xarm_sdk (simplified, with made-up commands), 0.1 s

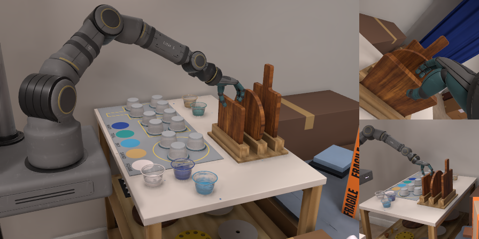R 656 206 179, 26 0 -96, 96 0 26, 43, tips 13 11 105, 20 67 106, 5 66 105. Base. Camera 53 -870 616, 33 86 -38, 94 -35 0
arm.set_servo_cartesian([656.3, 206.4, 179.1, 164.7, -0.1, 89.8])
arm.set_gripper_position(453)
arm.move_thumb(12.7, 10.8, 104.8)
arm.move_index(20.0, 66.7, 105.5)
arm.move_middle(4.9, 66.0, 105.2)
base.move(0.0, 0.0, 0.0)

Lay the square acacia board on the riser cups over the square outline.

arm.set_servo_cartesian([656.4, 208.6, 154.2, 164.6, -0.1, 89.8])
arm.set_gripper_position(444)
arm.move_thumb(12.7, 11.9, 104.8)
arm.move_index(20.0, 65.2, 105.5)
arm.move_middle(4.9, 65.7, 105.2)
base.move(-0.1, -0.1, 0.0)
